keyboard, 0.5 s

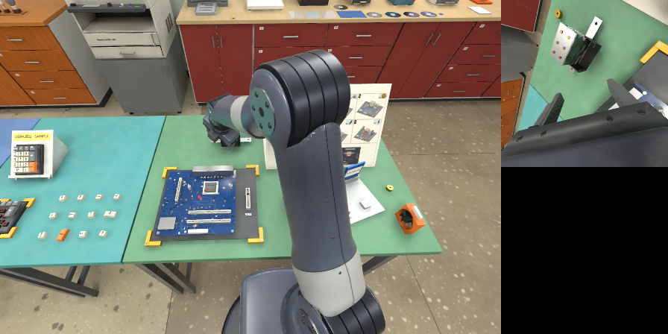R -108 563 569, -17 88 44, 75 41 -53, 86. Base. Head 0 52. Camera 688, 0 79 62, 100 0 0

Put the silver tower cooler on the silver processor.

> d13 r13 w49 i6 q14 l12
